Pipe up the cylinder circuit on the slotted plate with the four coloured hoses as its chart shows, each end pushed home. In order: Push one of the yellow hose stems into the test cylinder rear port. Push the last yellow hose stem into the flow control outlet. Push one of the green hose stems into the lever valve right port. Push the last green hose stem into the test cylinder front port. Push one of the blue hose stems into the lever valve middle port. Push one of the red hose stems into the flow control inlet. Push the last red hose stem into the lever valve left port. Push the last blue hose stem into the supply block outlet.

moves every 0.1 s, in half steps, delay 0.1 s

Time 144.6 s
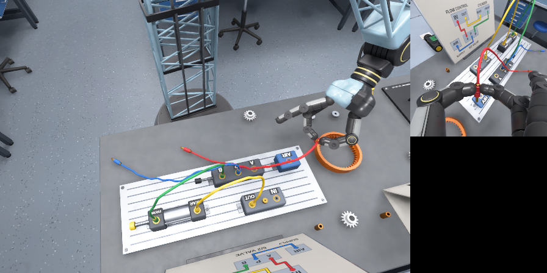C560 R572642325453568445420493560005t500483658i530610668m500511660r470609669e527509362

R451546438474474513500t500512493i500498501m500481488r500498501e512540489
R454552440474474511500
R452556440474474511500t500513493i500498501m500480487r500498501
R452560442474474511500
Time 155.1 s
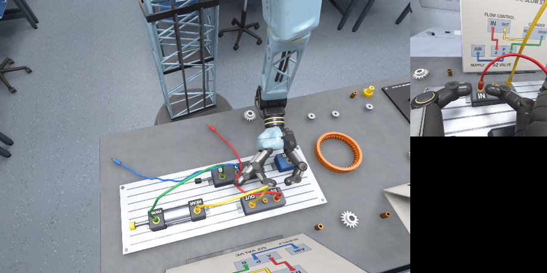C560 R553672307507538408400496491024t500475658i530630652m500523660r470626655e529533355

Ri500498502
Ri500497503
Ri500497502
Ri500498502
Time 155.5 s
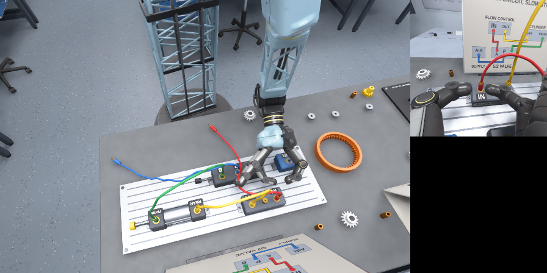C560 R553671307507538408400496491024t500475658i530626655m500523660r470625657e529532355

hold
hold
Ri500499501
R510496508502498500500
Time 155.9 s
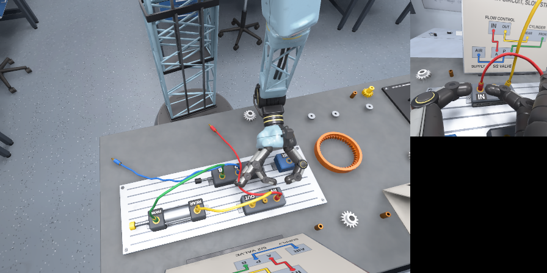C560 R553671307507538408400497491024t500475658i530625657m500523660r470625657e529532355

R531490523506496501500
R549482543515492503500
R559474562524486506500
R551470574530484506500
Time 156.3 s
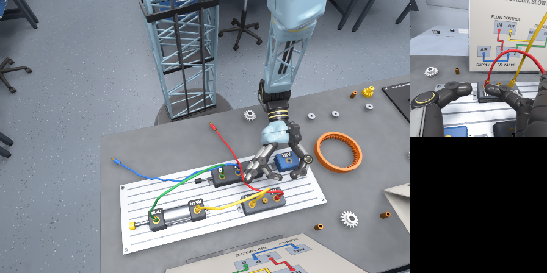C560 R561668313511545411401496486024t500475658i530624657m500523660r470625657e532523359

R538468582532482508500
R513472587533482510500
R487474590533482510500
R462480585533482512500
